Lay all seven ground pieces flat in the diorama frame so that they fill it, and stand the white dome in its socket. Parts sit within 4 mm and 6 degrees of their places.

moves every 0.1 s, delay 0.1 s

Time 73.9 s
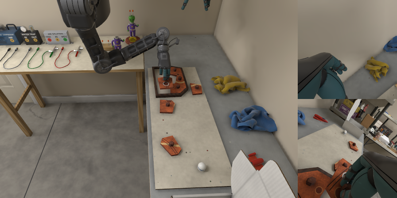C545 R520664457502600492502492400009t515533624i523554625m505559625r490543556e433643461 L553586502500600501400500505096t515512623i521394624m504394625r487393622e512562590

R497522512499503499500e500501493
R497520514499503499500e500500499
R497514511e500500501
R499507506500501500500e500500501
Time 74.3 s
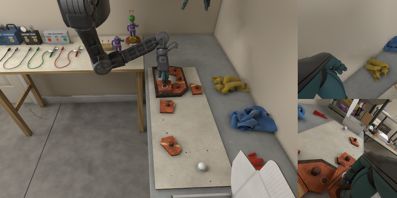C545 R519672461503600491499491400009t515533624i523554625m505559625r490543556e433643459 L553586502500600501400500505096t515512623i521394624m504394625r487393622e512562589

hold
hold
hold
R499499499501501496500
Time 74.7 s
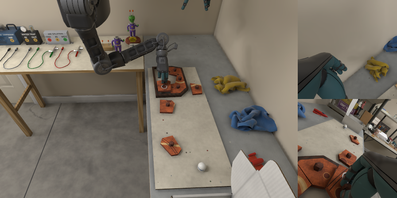C545 R518674462503600491498491400009t515533624i523554625m505559625r490543556e433643459 L553586502500600501400500505096t515512623i521394624m504394625r487393622e512562589

R499499499501501493500e492502491
R497501499501501490500e490503485
R497502499501500491500
R497504500501500494500e493502487
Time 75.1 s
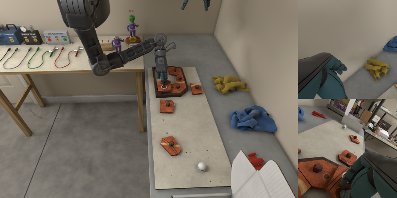C545 R518674462511599492496492400009t515533624i523554625m505559625r490543556e431644456 L553586502500600501400500505096t515512623i521394624m504394625r487393622e512562590

R498505501e499501488
R499503499t499512496m500492496e503501488
R497501500e502501491
R497501500500500501500
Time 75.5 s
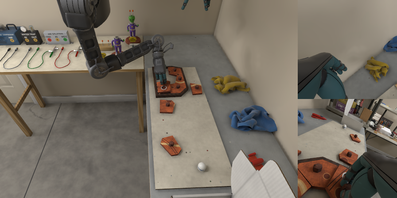C545 R517676462516598492496493400009t514533624i523554625m505559625r490543556e429644451 L553586502500600501400500505096t515512623i521394624m504394625r487393622e512562590

R499502500500500502500
R501503500500500505500
R502503500499500507500
R502504499499500508500e508498510
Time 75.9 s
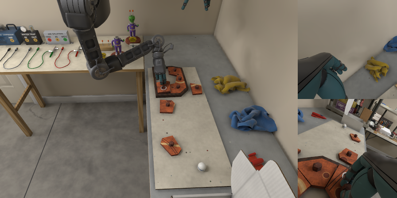C545 R517676462514599492496493400009t514533624i523554625m506559625r490543556e431644450 L553586502500600501400500505096t515512623i521394624m504394625r487393622e512562589

R502505498499500507500e505498512
R502504497499500506500e503499510
R501504496499500504500
R500502497500500502500
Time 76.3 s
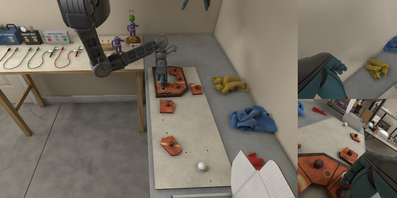C545 R518678462504600491497491400009t514533624i523554625m506558625r490543556e433644454 L553586502500600501400500505096t515512623i521394624m504394625r487393622e512562589

hold
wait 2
Rt500506499i499497499m500496499
Rt500499500i500499500m500499500
Rt500498500i500502500m500502500
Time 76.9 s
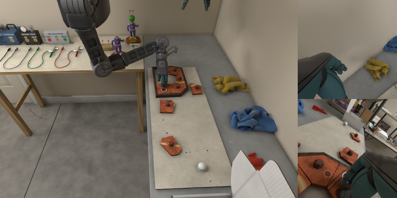C545 R518678461503600491497491400010t514532624i523554626m506559625r490543556e434644455 L553586502500600501400500505096t515512623i521394624m504394625r487393622e512562589

Rt500496500i500504500m500504500
hold
Rm500502500
Rt500502500i500506500r500499502
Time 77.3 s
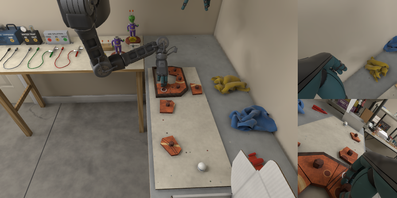C545 R518679461502600491497491400017t514528624i523558626m506563625r490543556e434644455 L553586502500600501400500505096t515512623i521394624m504394625r487393622e512562589

Rm500501500r500499505
R501496500t500493500i500514500m500510500r500499505
R501490500i500511500m501510500r500499506e498499509
R502479500500498500500r500499505e496497516
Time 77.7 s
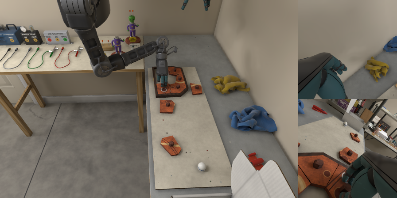C545 R518678461502600491497491400027t514526624i524568626m506568625r490542561e434644455 L553586502500600501400500505096t515512623i521394624m504394625r487393622e512562589

R503467500500496500500t501497500r500499504e496497519
R511466499500485500500e504500497
R523477498501468501500e510504463
R533491496501455501500r500500501e513504440
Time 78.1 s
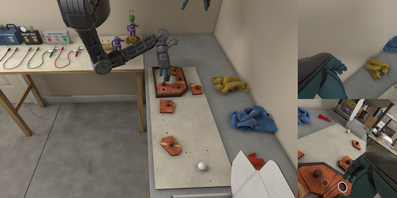C545 R521666461503600492511492401037t515521624i523573626m507573625r490540565e433643459 L553586502500600501400500505096t515512623i521394624m504394625r487393622e512562589

R536500496501451501500e511500440
R536504498501450502500e511496441
R536506498501450502500e512491443
R537506497501450502500e514488446
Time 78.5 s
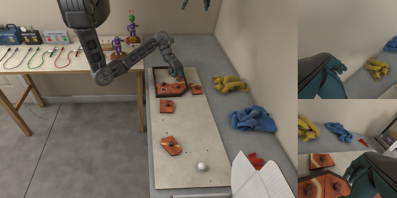C545 R535666460504600496570494429037t515521624i523573626m507573625r490540566e438643436 L553587502500600501400500505096t515512623i521394624m504394625r487393622e512562590

R537506497502450502500
R537506497501450502500
R538505496501450502500
R538506497500450502500
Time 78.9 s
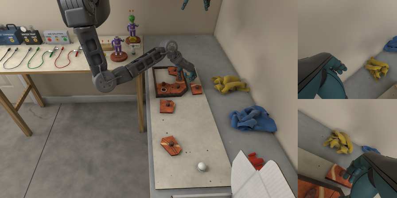C545 R550668459502600499600498490037t515521624i523573626m507573625r490540566e446638417 L553586502500600501400500505096t515512623i521394624m504394625r487393622e512562590

R537506497500451502500
R533505496500458501500
R525503496501469501500
R515502498501481500500
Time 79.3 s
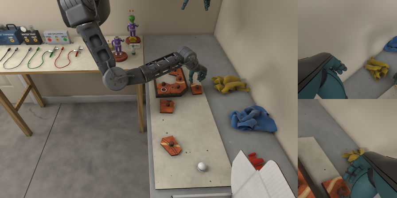C545 R564670458500600499586501551037t515521624i523573626m507573625r490540566e461627406 L553586502501600501400500505096t515512623i521394624m504394625r487393622e512562589

hold
hold
R500500500
hold
hold
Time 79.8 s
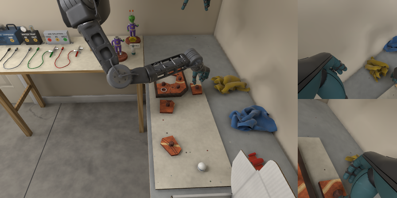C545 R566670457500600499580500560037t515521624i523573626m507573625r490540566e465624406 L553586502500600501400500505096t515512623i521394624m504394625r487393622e512562589

hold
hold
R500500501
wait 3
R500505499
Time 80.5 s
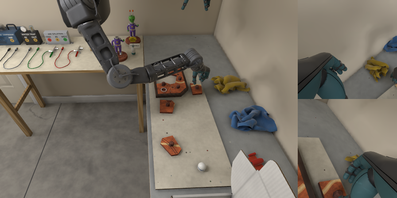C545 R566670458500600499580500560037t515521624i523573626m507573625r490540566e465624406 L553586502500600501400500505096t515512623i521394624m504394625r487393622e512562589

R499511499i500499500
R499518499501499501500t500504499i500497499m500497499r500500499
R500520500t500504500i500494500m500495500r501500500
R500518500
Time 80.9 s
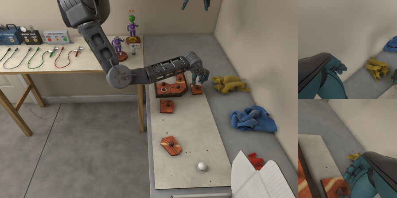C545 R566675457500600500579500561033t515523624i523571625m507571625r490540566e465625407 L553586502500600501400500505096t515512623i521394624m504394625r487393622e512562589

R499514501t500502500i500496500m500496500
R499508500t500503501i500494500m500495500
R500504500m500495500r499500500
Rt500503500i500495500m500495500
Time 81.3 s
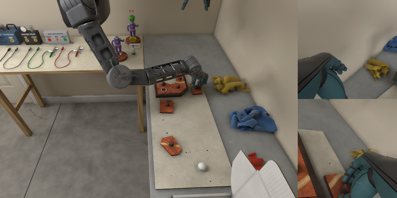C545 R566680457499600500579500561024t515526624i524564626m507565625r491540566e465626408 L553586502500600501400500505096t515512623i521394624m504394625r487393622e512562589

R500500500t500506500i500494500m500495500
Ri500494500m500495500
Rt499505500i500494500m500495500
Rt499505500i500494500m500497500
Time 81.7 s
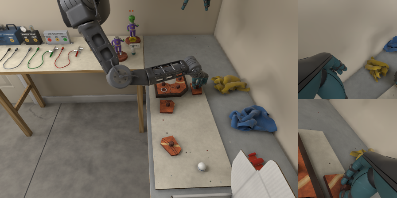C545 R566680457500600500579500561012t516531625i524557626m507560626r490540566e465626408 L553586502500600501400500505096t515512623i521394624m504394625r487393622e512562589

Rt500501500i500494500m500500499
Rt500506498i499498498m499497498
Rt501512496i499496497m499494497r500500497
hold
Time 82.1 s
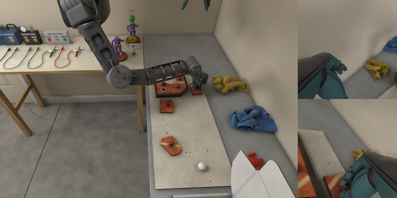C545 R566680457499600500579500561010t515532625i524554626m506559625r490540566e465626408 L553586502500600501400500505096t515512623i521394624m504394625r487393622e512562589

Rm500494498r500500497
Ri499495499r500500497
R500498500
R500490500r500500497
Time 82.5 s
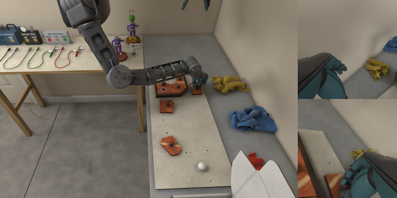C545 R566680457500600500579500561008t515533624i524554625m506559625r490540562e465626408 L553586502500600501400500505096t515512623i521394624m504394625r487393622e512562589

R501481500
R501475500r500501497
R501476500
R500484500t501512496i498495497m500493497r500501498
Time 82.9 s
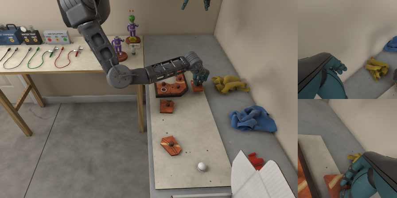C545 R566673458500600500579500561008t515533624i524554626m506559625r490541558e465625407 L553586502500600501400500505096t515512623i521394624m504394625r487393622e512562589

Rt501514496i498494497m500492497r500501498
Rt502515495i498493497
Rr500501499
hold
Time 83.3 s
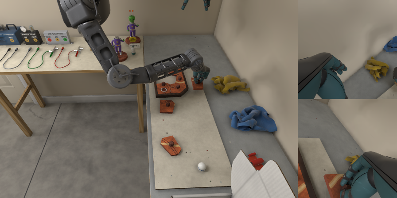C545 R566670457500600500579500561008t515534624i524554625m507559626r490542556e465624406 L553586502500600501400500505096t515512623i521394624m504394625r487393622e512562589

R499495500
R497486501
R484481507
R465483515499499499500
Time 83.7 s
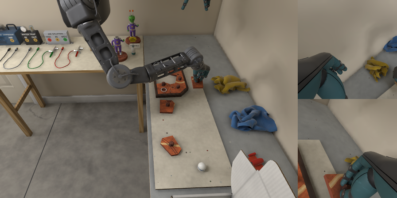C545 R565667458500600500579500561008t516534624i524554625m507559626r490543556e465624405 L553586502500600501400500505096t515512623i521394624m504394625r487393622e512562589

R446491522499497499500
R439496525499497498500
R438499526499497498500
R438500527499497499500
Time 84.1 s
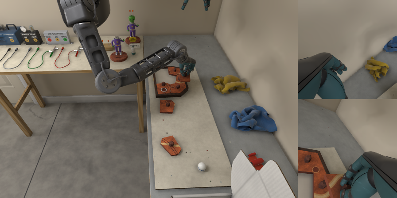C545 R544663466503600499578499563008t516534624i524554625m507559626r490543556e454626399 L553586502500600501400500505096t515512623i521394624m504394625r487393622e512562589

R438501526499497499500
R440503524499497499500
R452511519500497499500
R470522512
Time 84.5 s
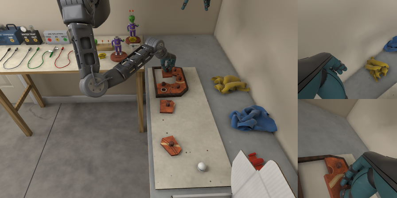C545 R520664476505600497575498566008t516534624i524554625m507559626r490543556e440627396 L553586502500600501400500505096t515512623i521394624m504394625r487393622e512562589

R487526506500499500500i498493498m499491496
R496520502
R500511501
hold
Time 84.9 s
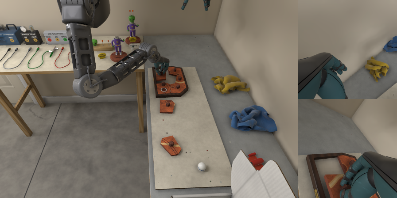C545 R515673478505600497574498567008t516534624i523554626m507558626r490543556e433629396 L553586502500600501400500505096t515512623i521394624m504394625r487393622e512562589

R500501500
hold
hold
R500503498502498500500
R500505496504497500500
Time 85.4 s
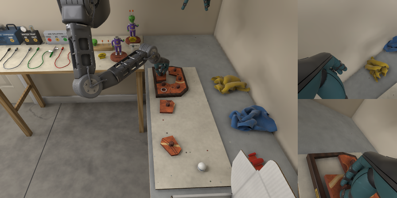C545 R515673478505600497574498567008t516534624i523554626m507558626r490543556e433629396 L553586502500600501400500505096t515512623i521394624m504394625r487393622e512562589

R500506496
R500504498502499500500
R500505501
R500505500
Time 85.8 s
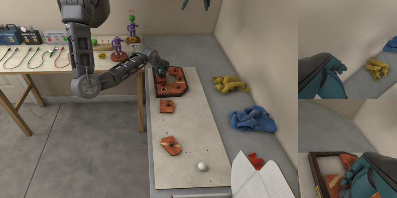C545 R515675477505600501572496569008t516534624i523554626m507558626r490543556e433627394 L553586502500600501400500505096t515512623i521394624m504394625r487393622e512562589

R498505499
R497504498
R498504498t501514496i499493497
R500504499
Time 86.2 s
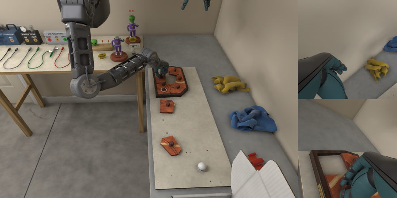C545 R514678477505600502572495569008t516534624i523554626m507558626r490543556e432627394 L553586502500600501400500505096t515512623i521394624m504394625r487393622e512562589

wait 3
Rt500507498i499497499m500496498
Rt500499500i500499500m500499500
Rt500498500i500502500m500502500
Rt500496500i500504500m500504500
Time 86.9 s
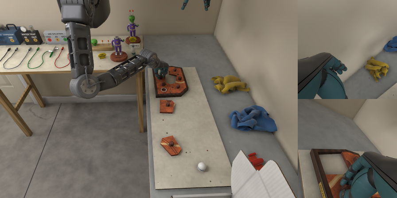C545 R514678477505600502572495569010t516532625i524555626m507559626r490543556e431627394 L553586502500600501400500505096t515512623i521394624m504394625r487393622e512562589

Rt500495500i500510500m500506500r500499502
Rt500497500i500509500m500504500r500499505
Rt499500500i500505500r500499505
Rr500499506
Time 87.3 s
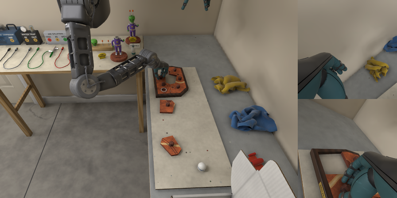C545 R514679477505600502572495569022t516528625i524564626m507564626r490542559e431627394 L553586502500600501400500505096t515512623i521394624m504394625r487393622e512562589

R500497500t500493500i500508500m500509500r500499505
R500491500t500492500r500499504
R500481499
R501470498
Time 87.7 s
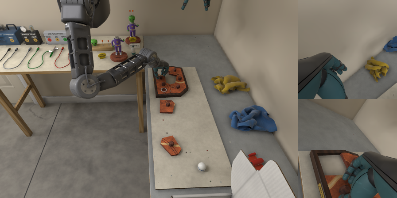C545 R514676477505600502572495569035t515522625i524571626m507572626r490540565e432627394 L553586502500600501400500505096t515512623i521394624m504394625r487393622e512562589

R502468487500502501500
R505476468500505501500
R506489449499508502500
R508500439499509502500
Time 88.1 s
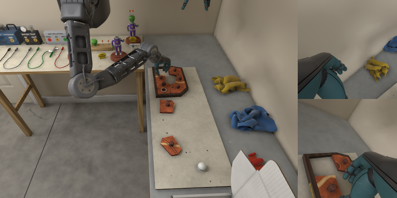C545 R515666468504600501575496566037t515521625i524572626m507573626r490540566e432622388 L553586502500600501400500505096t515512623i521394624m504394625r487393622e512562589

R509506437500510502500
R509509436500510502500
R508509436499510502500e487467479
R509509437499510502500
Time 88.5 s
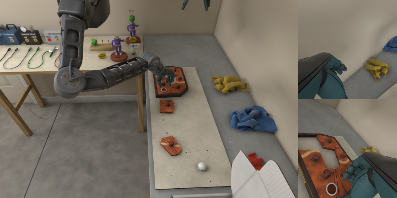C545 R519668443501600501583498555037t515521625i524572626m507573626r490540566e427608376 L553586502500600500400500505096t515512623i521394624m504394625r487393622e512562590

R508507446500509501500
R506505460500506501500
R503503477499503501500
R501502491
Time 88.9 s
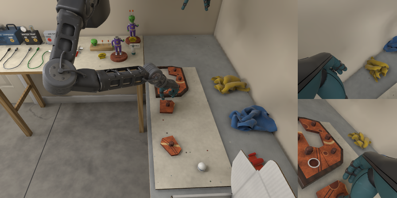C545 R521670423500600500589500546037t515521625i524572626m507573626r490540566e424597370 L553586502500600500400500505096t515512623i521394624m504394625r487393622e512562590

hold
R500500500
hold
R500501500
R501506500500500499500
R501512500t500502500i499499500m500498500
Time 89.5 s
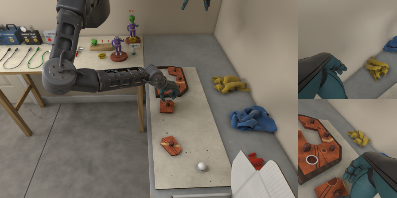C545 R522670422499600499589501546037t515521625i524572626m507573626r490540566e424596370 L553586502500600501400500505096t515512623i521394624m504394625r487393622e512562590

R501517500t500507499i499496499m499496499
R501520499t500506500i500494500m500494500
R501518499t500505500m500494500
R500515500t500503500i500496500m500495500
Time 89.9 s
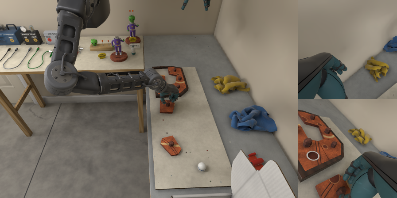C545 R522676422500600500589500546029t515526624i523569625m506570625r490540566e424600372 L553586502500600501400500505096t515512623i521394624m504394625r487393622e512562589

Rt500504500i500495500m500494500
R500503500t500504500i500495500m500494500
Rt500504500i500495500m500495500
Rt500504500i500494500m500494500
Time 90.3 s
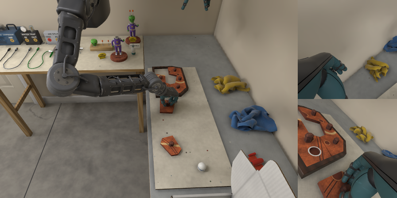C545 R522680422500600500589500546018t515530624i524563626m506562626r490540566e424603373 L553586502500600501400500505096t515512623i521394624m504394625r487393622e512562589

Rt500499500i500495500m500499500
Ri500494500m500500499
hold
Rt500509498i499498499m500495498
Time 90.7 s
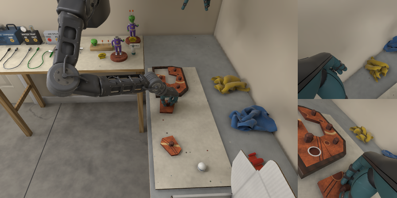C545 R522680422500600500589500546015t515529625i524557626m507561626r490540566e424603373 L553586502500600501400500505096t515512623i521394624m504394625r487393622e512562590

Rt501514497i499497498m499492498r500500497
Rt501510498i499499499m500495499
Rt501510497i499497498m500495498r500500497
Rt501511497i499496498m500494497r500500497
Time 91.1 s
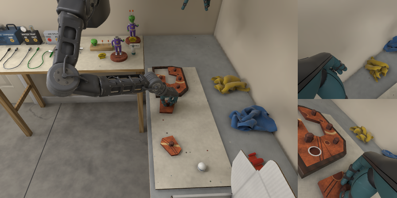C545 R522680422500600500589500546012t515531625i524557625m506559626r490540563e424603373 L553586502500600501400500505096t515512623i521394624m504394625r487393622e512562590

Rt501512496m499493497
R500498500t501512497i499495499r500501497
R500490500r500501497
R500481500
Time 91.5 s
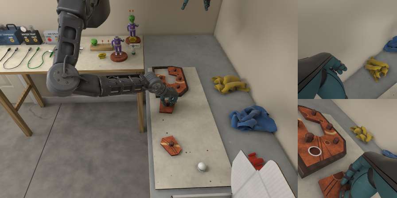C545 R522680422500600500589500546012t515531624i524557625m506559625r490541560e424603373 L553586502500600501400500505096t515512623i521394624m504394625r487393622e512562590

R501475499i499494498r500501498
R500476500t500513496m500493497r500501498
R500484500t500515496m500492497
Rt500515495i499493497r500501499
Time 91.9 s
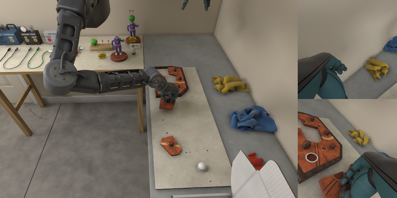C545 R522672422500600499589500546012t516531625i524557626m506559625r490542557e424597370 L553586502500600501400500505096t515512623i521394624m504394625r487393622e512562590

hold
Rm500491496
hold
R500494502501501500500
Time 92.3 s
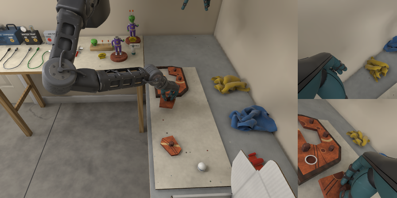C545 R522670422500600500589500546011t516532624i524556625m506559626r490543556e424596370 L553586502500600501400500505096t515512623i521394624m504394625r487393622e512562590

R500485504501503500500
R499480517500509500500
R497484538499519500500
R496491557499529500500
